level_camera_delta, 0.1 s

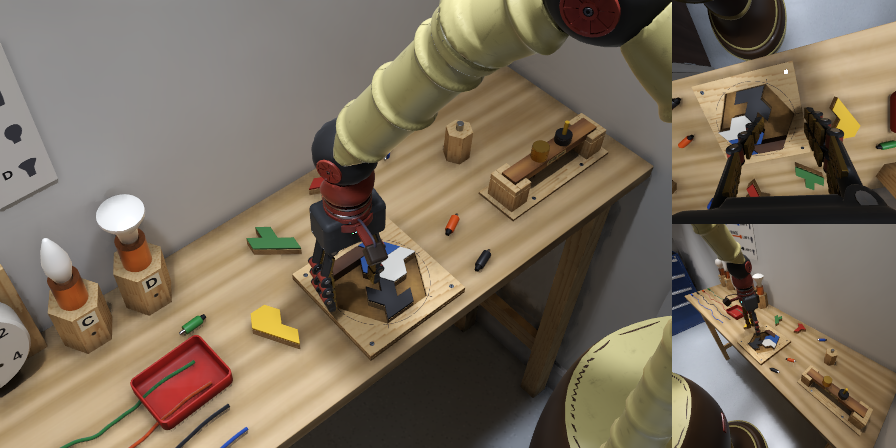R -3 991 695, 1 100 1, -88 1 -47, 66. Camera 1060, -2 78 63, 100 2 0

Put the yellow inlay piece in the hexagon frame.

R442501486499462500500
